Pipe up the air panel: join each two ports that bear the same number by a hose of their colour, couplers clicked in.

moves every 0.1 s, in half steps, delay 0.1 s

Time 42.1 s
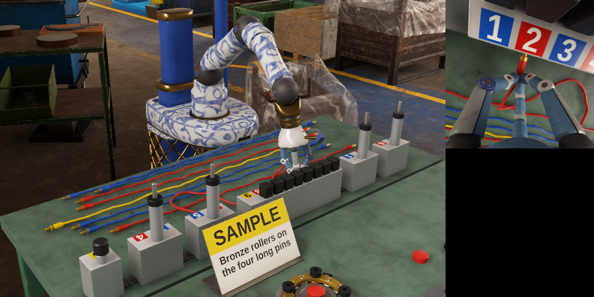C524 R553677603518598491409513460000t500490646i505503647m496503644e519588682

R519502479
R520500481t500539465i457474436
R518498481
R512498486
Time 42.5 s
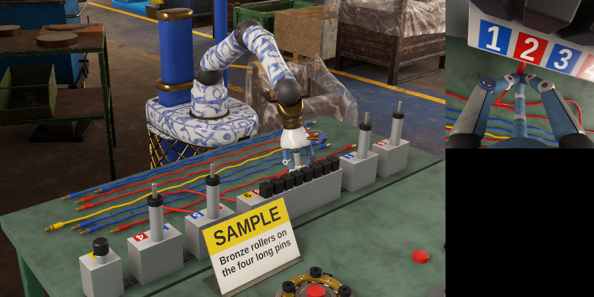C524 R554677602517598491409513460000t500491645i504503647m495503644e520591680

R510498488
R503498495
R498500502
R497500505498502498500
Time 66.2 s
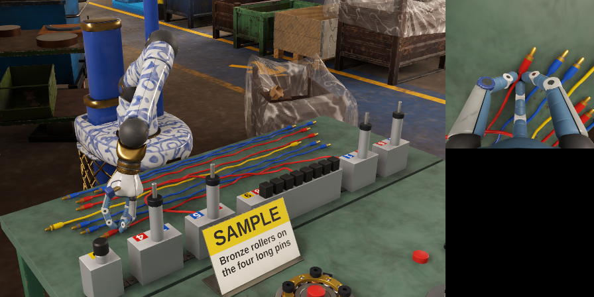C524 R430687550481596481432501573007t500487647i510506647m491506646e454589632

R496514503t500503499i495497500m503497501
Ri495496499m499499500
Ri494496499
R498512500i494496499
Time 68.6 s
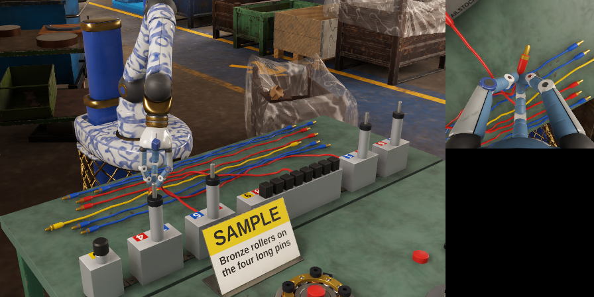C524 R453664570495597475407505537000t500489647i505503647m496504644e451567656

R561492560501464496500t500542462i456474437m540475446
R561496558501466496500t500542461i456474436m541475445
R563498558501466496500
R566500553501466496500
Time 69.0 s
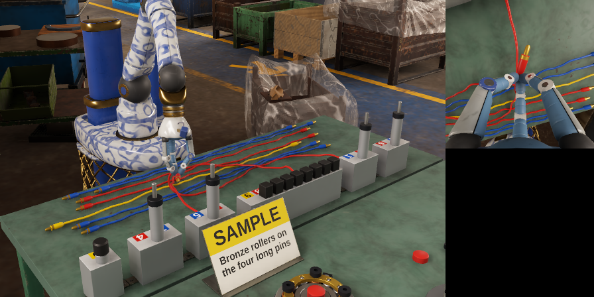C524 R467663583504597475401507511000t500490647i505503647m496504644e447561666

R570502549501466496500
R574508536501466496500
R577512519504466497500
R576518491504466497500t500542462i456474437m541475446
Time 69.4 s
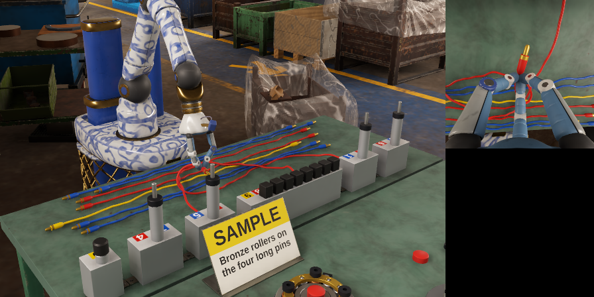C524 R484664593513597478402510485000t500490647i505503647m496504644e447560670

R567524462501466496500t500540464i457475441m540475449
R559530445501468496500t500542461i456474436m541475445
R552538440501470496500
R543542447501480496500
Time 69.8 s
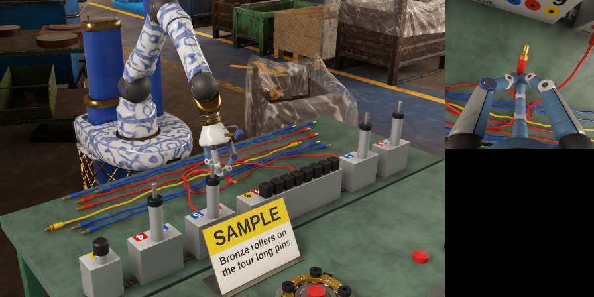C524 R498670585519597484409512461000t500490647i505503647m496504644e454567660

R531540459
R517526477
R505510491
Rt500540465i457475442m539476450
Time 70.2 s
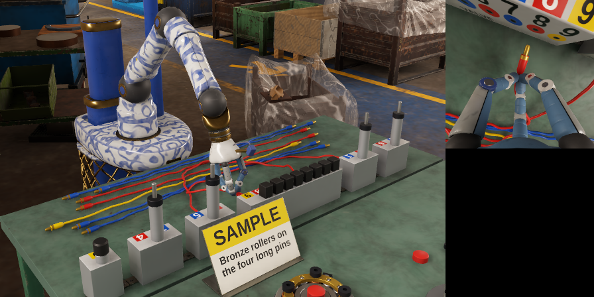C524 R505677578521597486412513455000t500490647i505503647m496504644e460575650

Rt500536471i460477452m536478460
Rt500532477i464479462m532480469
R501498496502502502500t500527482i469482471m527483477
R510498484511506507500t500524485i473484476m523485481
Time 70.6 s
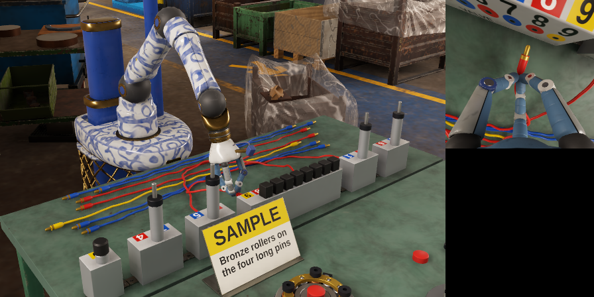C524 R504677578522596485411513455000t500490647i505503647m496504644e459575650

R517500479515506508500
R516500482509504505500
R510498486
R508498489
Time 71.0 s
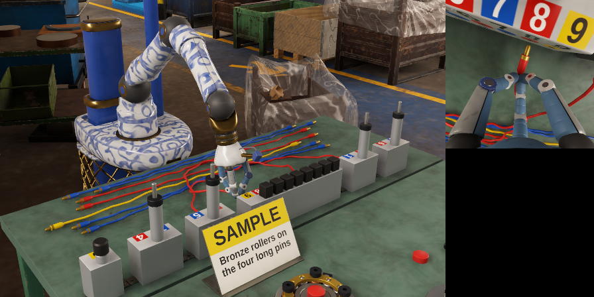C524 R507677574517598492409512459000t500489647i505503647m496504644e463581645

R508500489
R508500489
R507500491
R508500489t500525484i471483474m525484479
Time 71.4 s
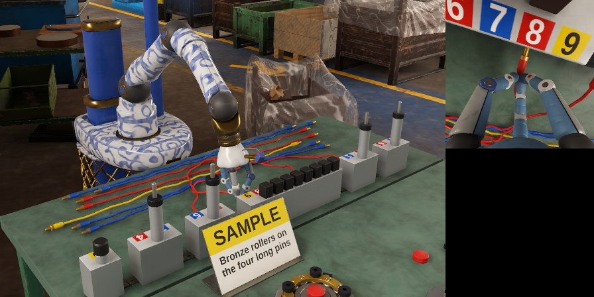C524 R509677572517598492409512460000t500489647i505503647m496504644e465584644

R508500489t500529479i467480466m529481472
Rt500533475i463478459m533479466
Rt500537470i460476451m536477458
Rt500540466i458475444m539476452
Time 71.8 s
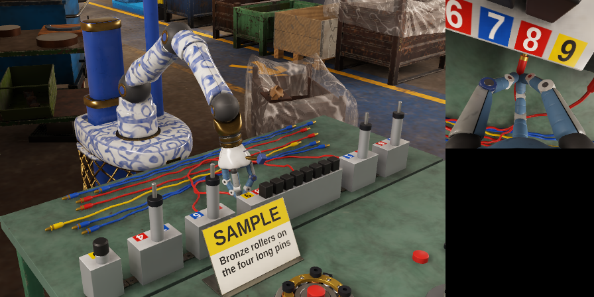C524 R510677570517598492409512460000t500490647i505503647m496504644e465585643

Rt500542461i456474436m541475445
R505500495
R509498491
R512500486
R516502482
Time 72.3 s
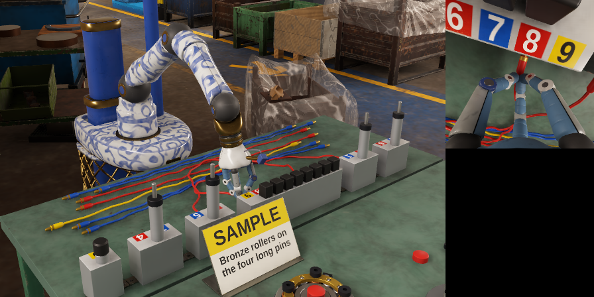C524 R510677570517598493409512460000t500490647i505503647m496504644e465586642

R517502479
R517498479
R512498484
R512498484
